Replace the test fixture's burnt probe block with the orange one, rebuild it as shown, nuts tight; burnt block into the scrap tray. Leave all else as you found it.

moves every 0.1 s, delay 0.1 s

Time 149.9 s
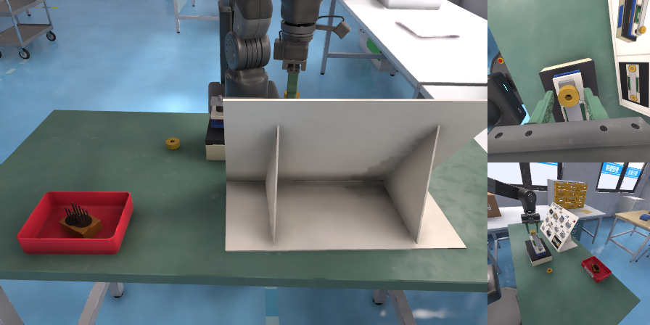C535 R524587434500600500485500401048e507487515

R499493501
R498486501500498500500
R492482499500490500500
R484483497500480500500
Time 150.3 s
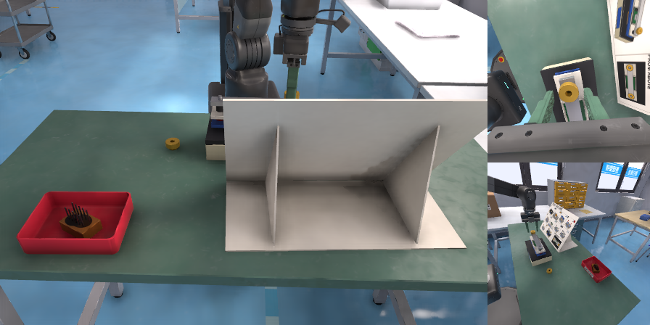C535 R522582433500600500492500400048e506486517

R467487495500471500500
R453491492500466500500
R444496490500464500500
R441500489500463500500
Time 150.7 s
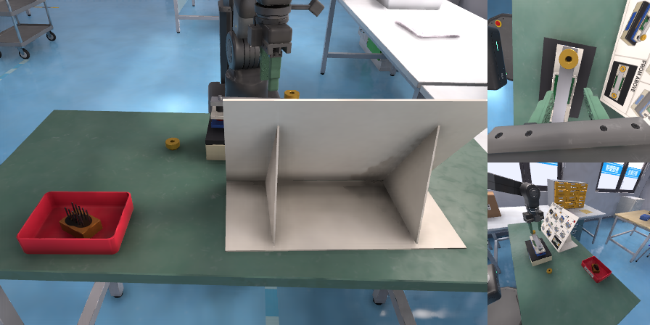C535 R501578430501600500544500410048e503486517

R439505489500463501500
R440511489499463501500
R442518491499462501500
R444525495500461501500
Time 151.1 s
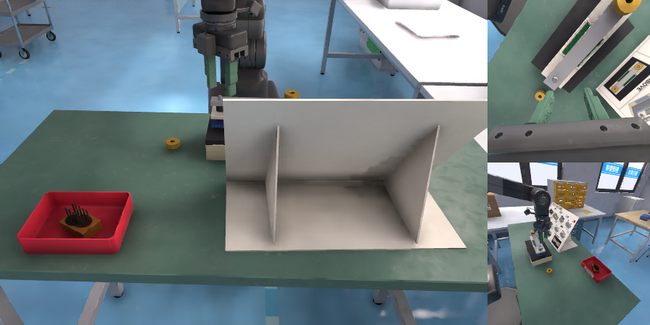C535 R479583426501600500581499442048e498488509

R450534501500461501500
R457541506499461501500
R466543510499463501500
R474540512500467501500
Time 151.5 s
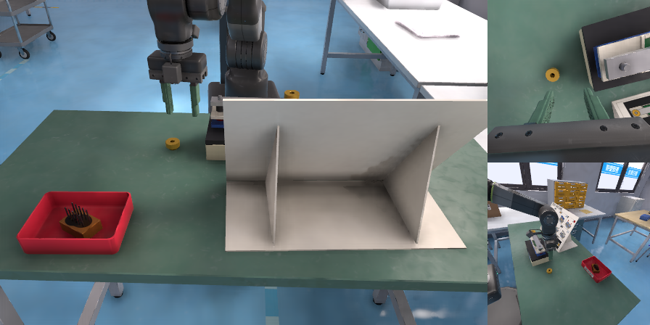C535 R460599428501600500600499495048e492491500

R482530511500476501500
R490519507499486501500
R496508504499494501500
R499503502500498501500
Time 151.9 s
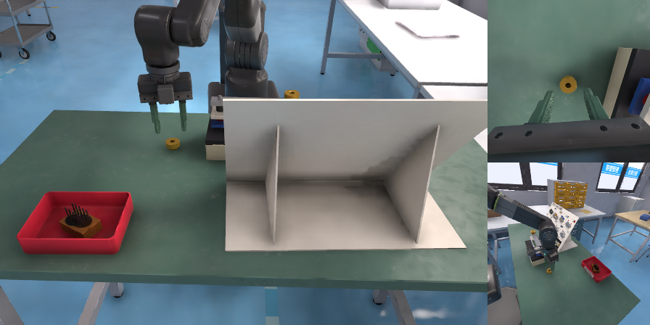C535 R455608431500600500598500520048e489492496

hold
hold
R501504501
R501509501
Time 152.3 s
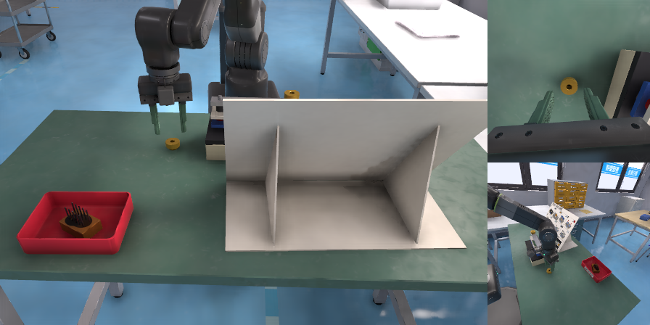C535 R455609431500600500598500520048e489492495

R501516501
R500519501
R500518501
R500512501
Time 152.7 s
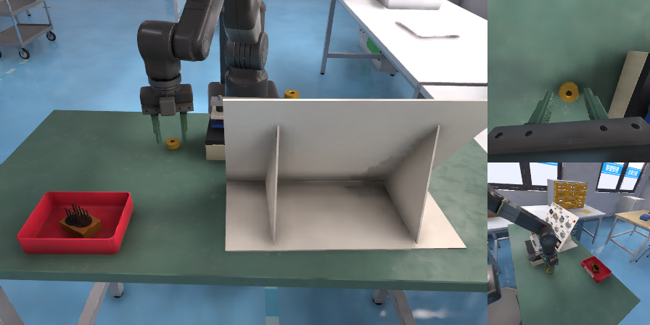C535 R455617431500600500598500520048e488495490

R501506501
hold
hold
R500499501500500500474
hold
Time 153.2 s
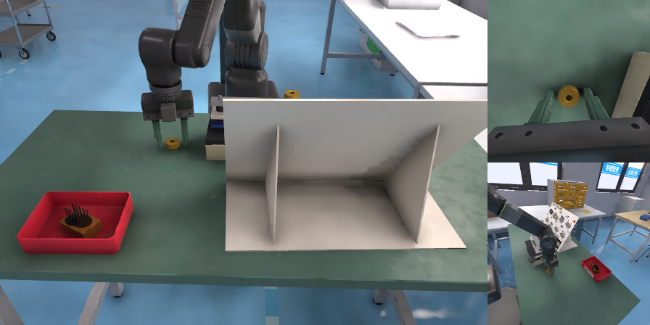C535 R455618431500600500598500520048e488495489

hold
hold
hold
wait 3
R501493501500497500500
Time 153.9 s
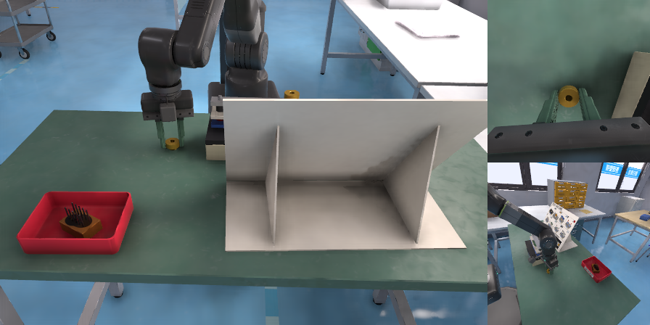C535 R455618431500600500598500520032e487495489

R502485501500491500500
R506474500500475500500
R510465500500459500500
R515460500500450500500
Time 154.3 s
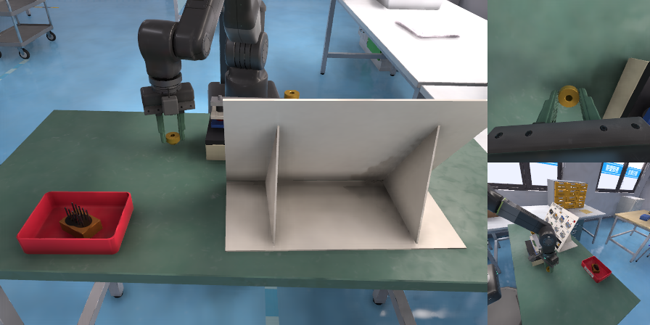C535 R456611431500600500589500545032e490492496

R518460500499448500500
R519461500499447500500
R519462501500447500500
R520465501500447500500
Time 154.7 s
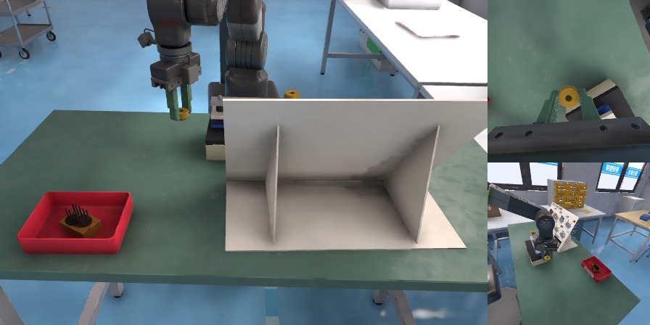C535 R464594431500600499532501595032e495488507

R522470502500447500500
R523478503500447500500
R524487505500447500500
R525496506500448500500
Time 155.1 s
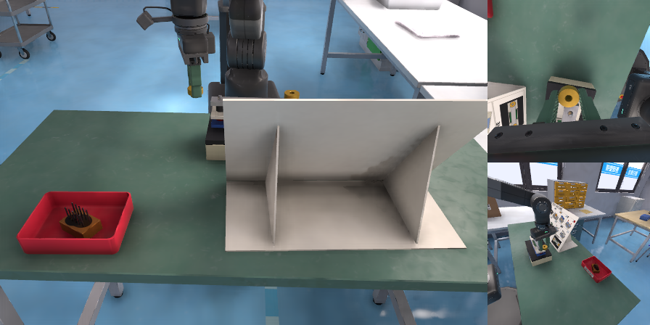C535 R473582432500600500455500589032e498487514

R525501507500450500500
R520503507500460500500
R514502505500473499500
R507501503500487499500
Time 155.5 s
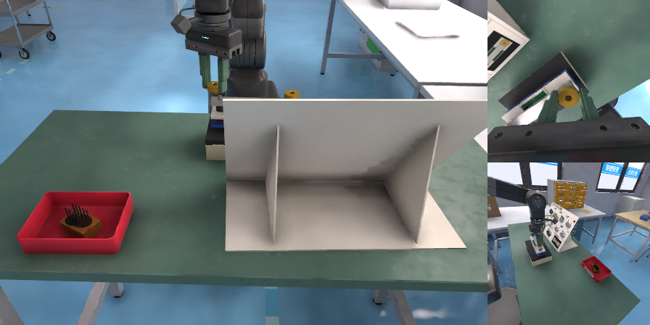C535 R483583434500600500408500540032e499486517

hold
hold
hold
R500502500
R500505501
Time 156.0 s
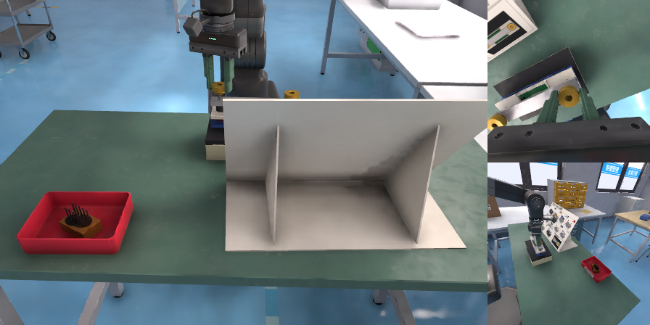C535 R484583434500600500407500537032e500486517

R500506501
R500505501
hold
hold
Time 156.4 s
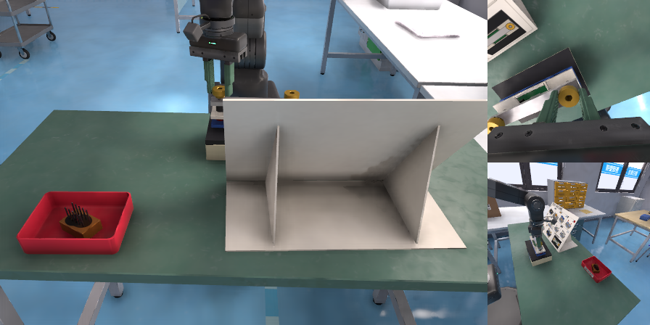C535 R484585434500600500407500537032e500486516

R499501501500524500500
R499501501500548500500
R499501501501558500500
R499501501501559500500
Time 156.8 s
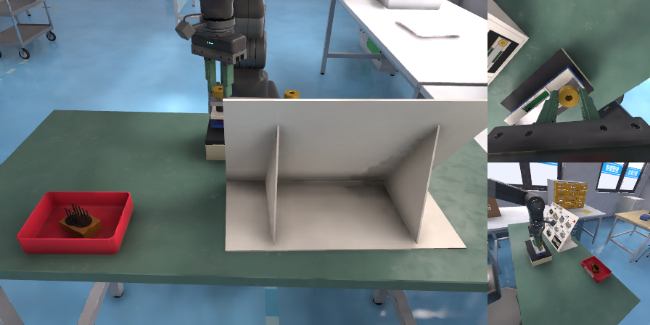C535 R484586434500600500441500581032e500486516

R499501501501559500500
R500501501501559500500
R500501501501560500500
R499501501501560500500
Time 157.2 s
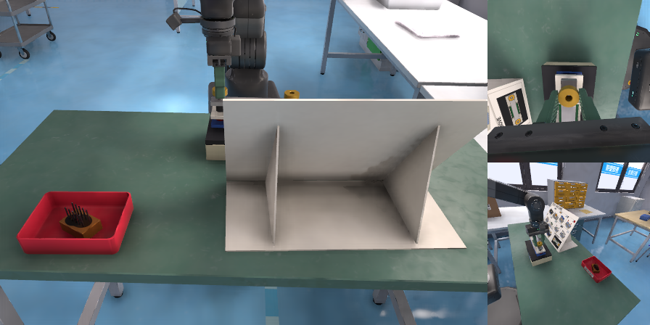C535 R484586434500600499513501599032e500486516

R499501501501559499500
R499500501501559499500
R499500501501560499500
R499500501501560499500
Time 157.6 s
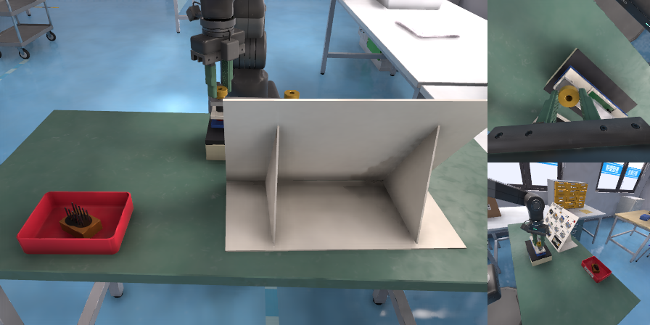C535 R484586434500600499590501544032e500486517

R499500501501559499500
R499500501501559499500
R499500501501560499500
R499500501500560499500
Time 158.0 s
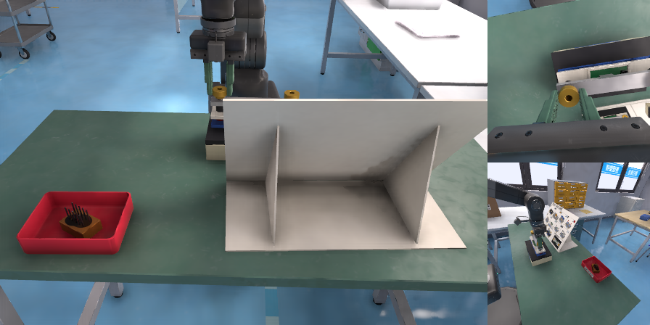C535 R484586434499600500595500470032e500486516

R499500501500559499500
R499500501500559499500
R499500501500560499500
R499500501500560499500
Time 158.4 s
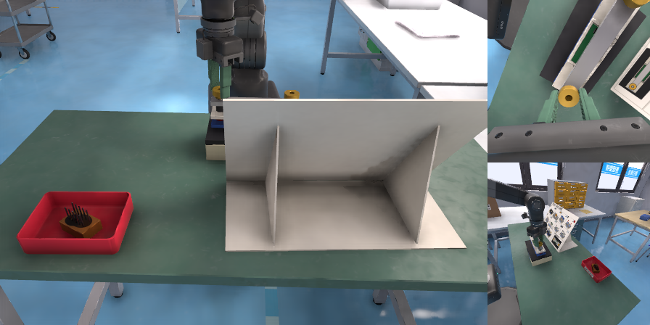C535 R484586434499600500539500408032e500486516

R499500501500560499500
R499500501500559500500
R499500501500559500500
R499500501500556500510
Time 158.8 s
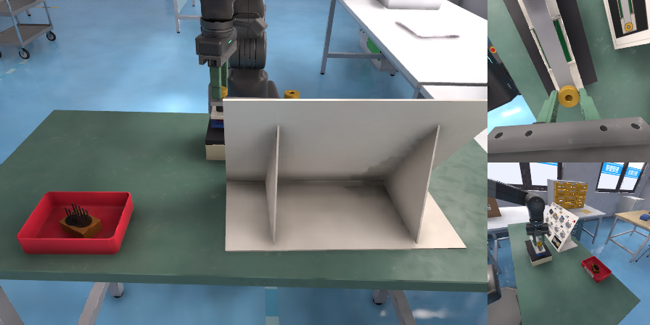C535 R484586434500600500454500411032e500486516

R499500501500536500509
hold
hold
hold
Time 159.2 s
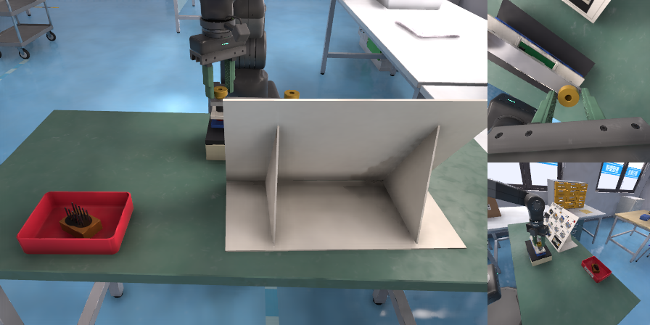C535 R483586434500600500422500438042e500486516

hold
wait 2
R500500501500476500500
R500500501500452500500
R500500500500442500500
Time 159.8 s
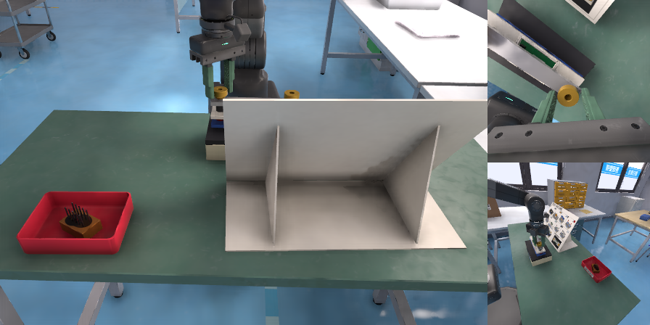C535 R483586435500600500439500421041e500486516

R500499500499442500500
R500499500499442500500
R500499501500441500500
R500500501500441500500
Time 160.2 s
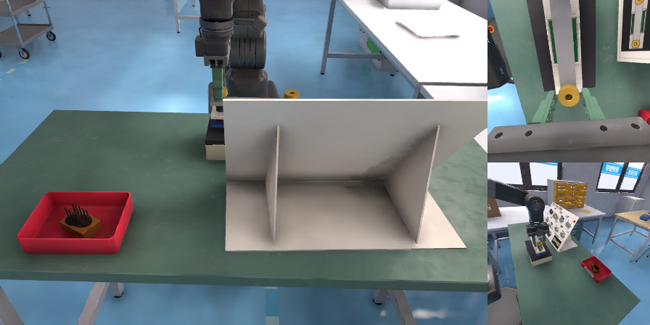C535 R483586434500600500531500405041e500486516

R500500501500441500500
R500500501500442500500
R501499500500442500500
R501499500499441500500
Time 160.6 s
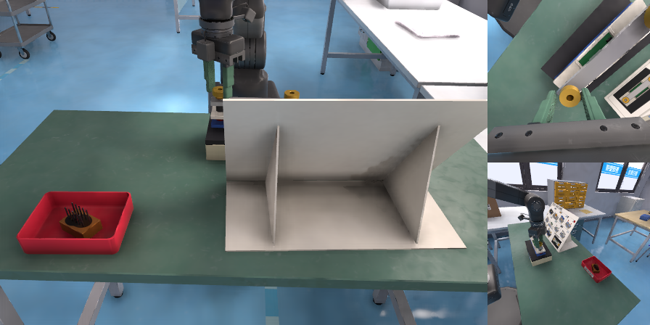C535 R483586435500600500588500453041e500486516

R500500500499441500500
R500500501500442501500
R500500500500442501500
R500499501500441500500
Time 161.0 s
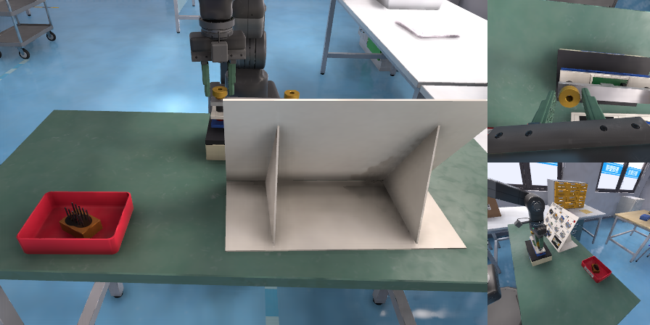C535 R484586434500600500593500537041e500486516

R500499501499441500500
R500499501499441500500
R500500500500441500500
R500500500500442500500
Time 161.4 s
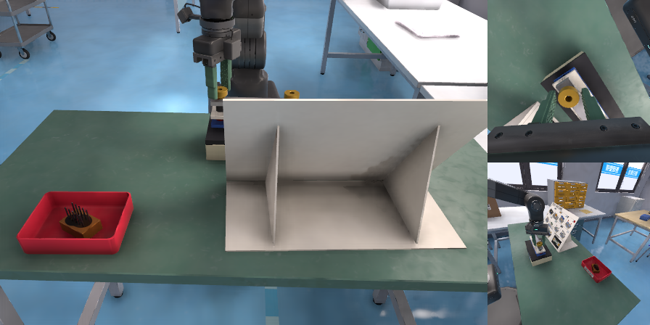C535 R483586435500600500531500595041e500486516

R500500500499442500500
R500499501499441500500
R500499501500441501500
R500500501500442501500
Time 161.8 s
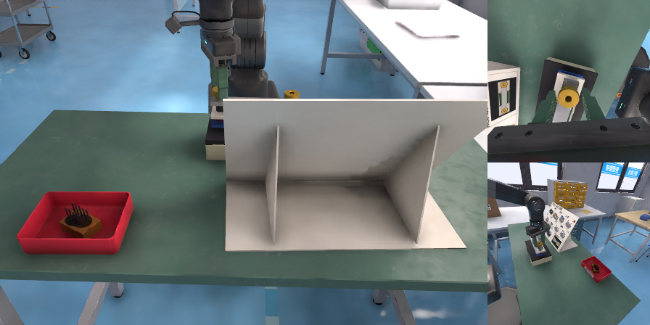C535 R483586434500600500438500579041e500486516

R501500500499446500481
R500500500499465500500
R500499501500487500500
hold
